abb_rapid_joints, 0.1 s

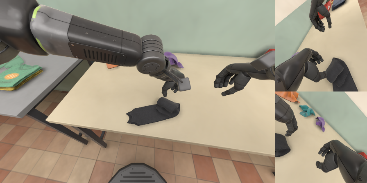R joints 119 81 -74 127 83 -87 47, 446 -326 138, 0 0 -100, 100 -1 0, 25, tips 15 27 124, 21 67 125, 4 67 125, -13 68 121, -28 69 110. L joints 138 9 -110 101 98 -35 35, 466 -143 96, 3 -6 -100, -49 87 -7, 36, tips 15 -22 124, 21 -72 125, 4 -72 125, -12 -73 121, -27 -75 109. Torso joints 130. Base. Head 0 34. Camera 206 -2 397, 66 0 -75, 0 -100 0
T_ROB_R: MoveAbsJ [118.7,80.5,-74.4,127.4,82.6,-87.1,46.8], vmax, fine, tool0;
T_ROB_R: g_MoveTo 25.1;
T_ROB_R: Set_thumb [14.9,26.7,124.2];
T_ROB_R: Set_index [21.0,66.9,125.4];
T_ROB_R: Set_middle [4.0,66.8,125.2];
T_ROB_R: Set_ring [-12.6,67.6,121.3];
T_ROB_R: Set_little [-27.5,69.4,109.6];
T_ROB_L: MoveAbsJ [137.8,8.8,-109.9,100.7,98.3,-35.4,35.3], vmax, fine, tool0;
T_ROB_L: g_MoveTo 35.6;
T_ROB_L: Set_thumb [15.0,-21.5,124.3];
T_ROB_L: Set_index [21.0,-71.9,125.3];
T_ROB_L: Set_middle [4.2,-72.4,125.4];
T_ROB_L: Set_ring [-12.5,-72.8,121.4];
T_ROB_L: Set_little [-27.3,-74.9,108.9];
Set_torso [130.2];
Set_base [0.0,0.0,0.0];
Set_head [-0.1,34.4];

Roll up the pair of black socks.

T_ROB_R: Set_thumb [15.0,26.1,124.8];
T_ROB_R: Set_index [21.1,67.7,125.4];
T_ROB_R: Set_little [-27.5,69.6,109.7];
T_ROB_L: MoveAbsJ [138.1,7.8,-110.0,100.8,98.5,-36.3,36.5], vmax, fine, tool0;
T_ROB_L: g_MoveTo 61.8;
T_ROB_L: Set_thumb [15.0,-5.5,124.3];
T_ROB_L: Set_index [21.0,-87.9,125.3];
T_ROB_L: Set_middle [4.2,-88.4,125.4];
T_ROB_L: Set_ring [-12.5,-86.8,122.4];
T_ROB_L: Set_little [-27.3,-90.9,108.9];
Set_base [0.0,0.1,0.0];
